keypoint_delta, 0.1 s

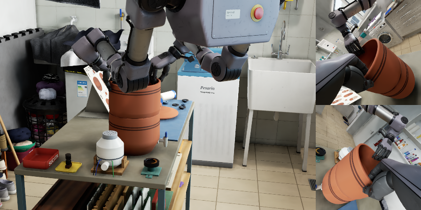R 1 465 1854, -25 96 15, -85 -14 -51, 2, tips 15 37 124, 21 54 126, 5 55 125, -12 60 121, -32 65 109. L -179 465 1747, -2 96 29, -86 13 -50, 2, tips 15 -40 125, 21 -56 125, 5 -58 126, -12 -61 121, -32 -67 109. Base. Camera 754, 1 29 96, 100 -2 0

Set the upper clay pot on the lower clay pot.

R500501500504501502496500497t500500500i500502500m500501500r500501500l500502500 L500501500496501497504500502t500500500i500498500m500498500r500499500l500499500 B500500500
